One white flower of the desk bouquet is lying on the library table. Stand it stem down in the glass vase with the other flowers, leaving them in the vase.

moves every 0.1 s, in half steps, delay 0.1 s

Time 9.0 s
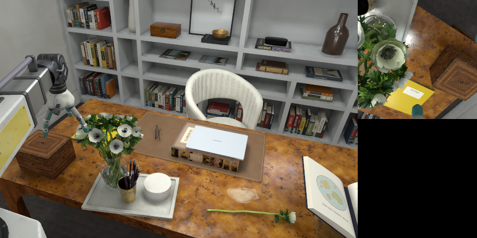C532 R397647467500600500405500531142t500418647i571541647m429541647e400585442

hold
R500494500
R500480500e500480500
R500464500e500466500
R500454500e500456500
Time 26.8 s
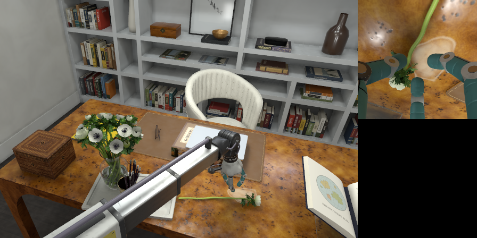C532 R565720462519598494529500596030t500477647i519511646m480511646e536660447

hold
hold
R503500500500498500500i501500500
R510500498497488503500t500496500i504502500m496502500
R518502498496476507500t500493500i507504500m493504500
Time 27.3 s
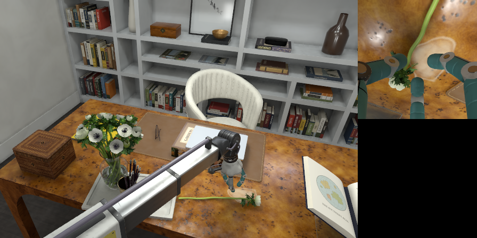C532 R566720462519598494527500596030t500477647i520512646m480511646e537660447

R528502497494462511500t500490500i509505500m491505500
R535502495493452513500t500489500i510506500m490506500
R537502494495450514500t500489500i510506500m490506500
R538504492496450513500t500490500i509505500m491506500
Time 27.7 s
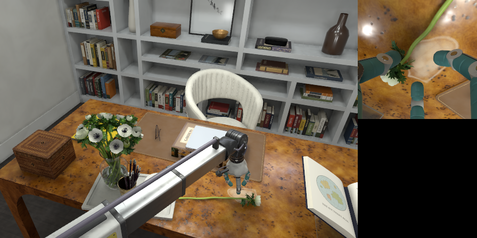C532 R572721462513599494498506600053t500465647i530517647m470517647e547660447

R538502492496448513500t500493500
R538502492497448511500i504502500m496502500
R540500494499450513500
R538500492500450511500
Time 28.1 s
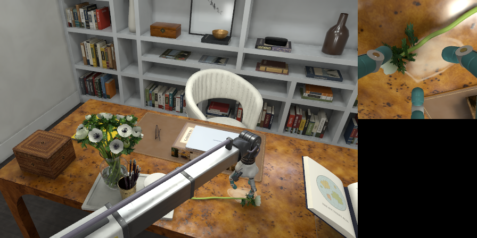C532 R579721461506600495465506594069t500457647i537521647m463522647e556660446

R539500491502448513500
R538500490503448511500
R538500490503448511500
R538500490504448510500
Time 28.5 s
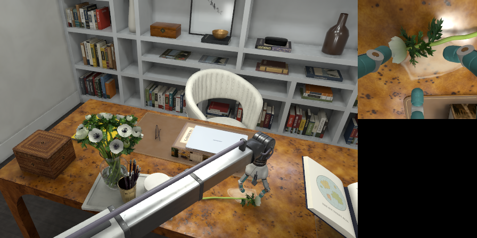C532 R587721459499600497433501574071t500457647i538522647m462522647e568660444

R539500491506448511500
R539500488507450510500
R541498487509450508500
R537498488509450508500
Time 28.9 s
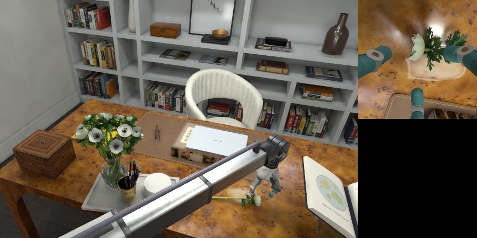C532 R595721457492600500410493544071t500457647i538522647m462522647e580660442

R530498490507460507500
R521498493506472506500
R510498496503486503500
hold
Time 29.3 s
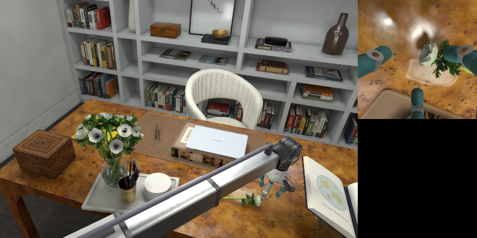C532 R602721455486599502402486514071t500457647i538522647m462522647e590660439

hold
R500502500
R501510501e499510501
R500526500e499526501
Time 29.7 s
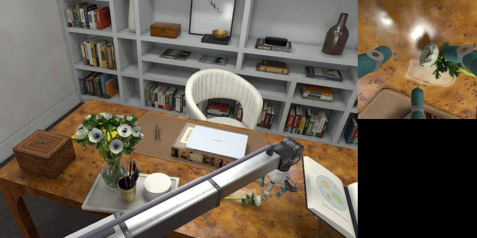C532 R602721455486599502402486513071t500457647i538522647m462522647e590661439

R500542500e497538500
R500554500e496546499
R500558500e496546501
R500554500e497546500
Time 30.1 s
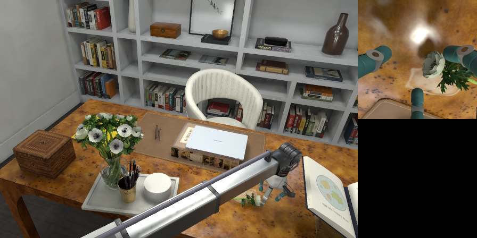C532 R602731455486599502402486513071t500457647i538522647m462522647e590670439

R500546500e500544500
R500530500e500530500
hold
hold
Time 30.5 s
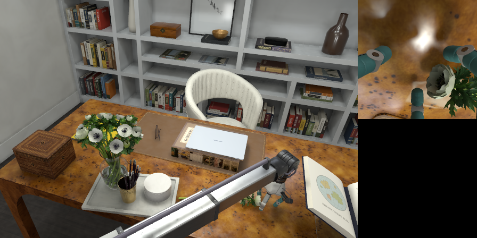C532 R602737455486599502402486513071t500457647i538522647m462522647e590676439

hold
hold
hold
R493500502t500504500i497498500m503498500
R486500506t500505500i496498500m504498500
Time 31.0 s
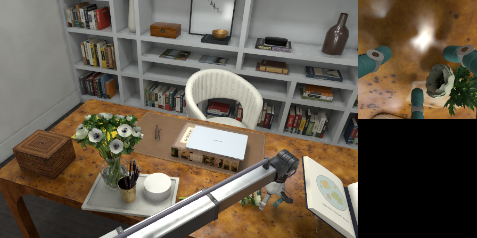C532 R602737455486599502402486513071t500457647i538522647m462522647e590676439

R482500507t500505500i496498500m504498500
R483500506t500505500i496498500m504498500
R484500504t500505500i496498500m504497500
R484500504t500505500i496498500m504497500
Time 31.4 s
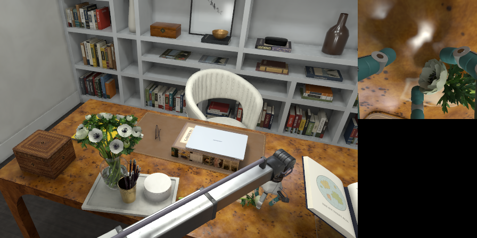C532 R598737456486599502402486513058t500464647i533519647m467519647e586676440

R489500503t500505500i496498500m504497500
R493500502t500505500i496498500m504498500
R497500500t500505500i496498500m505498500
R497500500t500505500i496498500m504498500
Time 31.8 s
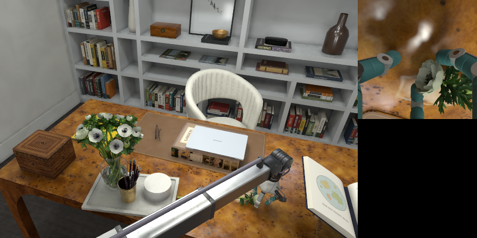C532 R596737456486599502402486513047t500470647i529516647m472516647e584676440

R494500500t500505500i499500500m501500500
Rt500505500i500501500m500501500
R496500501t500505500i500501500
R496500501t500505500
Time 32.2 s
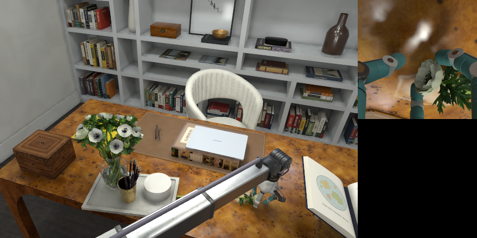C532 R595737456486599502402486513043t500476647i529516647m472516647e584676440

Rt500505500
R494500500t500505500
Rt500505500
R494500500t500505500
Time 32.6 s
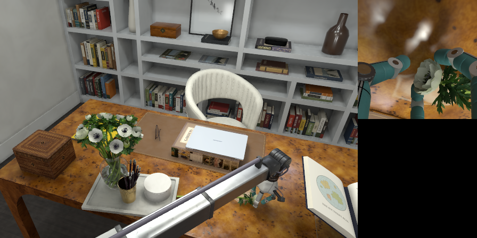C532 R595737456486599502402486513039t500483647i529514647m472516647e583676440

R496500501t500505500i500502500
R496500501t500505500
R494500500t500505500
R494500500t500505500
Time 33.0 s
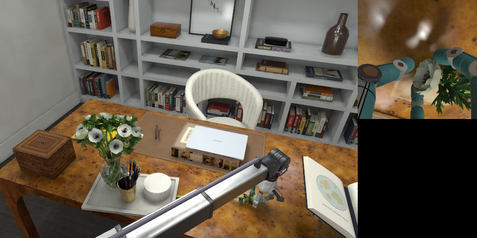C532 R594737457486599502402486513034t500489647i529513646m472516647e582676440

R493500502t500505500
Rt500506500
R494500500t500502499i495501500m504497499
R494500500t500505497i491498498m509494497
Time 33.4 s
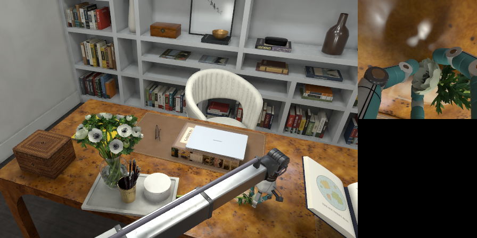C532 R593737457486599502402486513029t500495647i528513646m472516647e581676440

R493500502t500504497i491498498m509494497
Ri492499498
R496500501m508497498
R494500500
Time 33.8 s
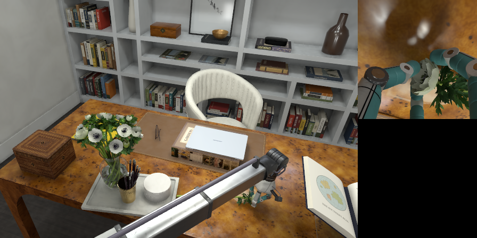C532 R592737457486599502402486513025t500495646i526511646m474514646e581676440

R493500502m507496498
hold
R493500502
hold
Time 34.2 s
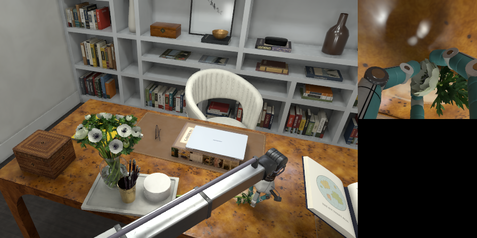C532 R591737457486599502402486513025t500495645i525510646m475514646e580676440

R493500502
hold
hold
hold
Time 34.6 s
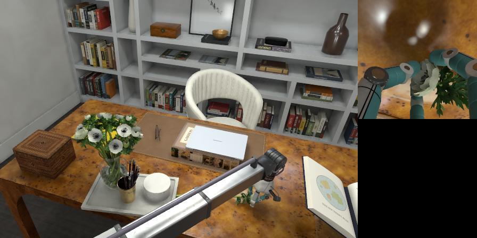C532 R591737457486599502402486513024t500495645i525510646m475514646e579676440

hold
R497500500t500505498i491500498m509495497
Rm509494497
Rt500505497
R499500501
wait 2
Rt500504498i493500498m510493496
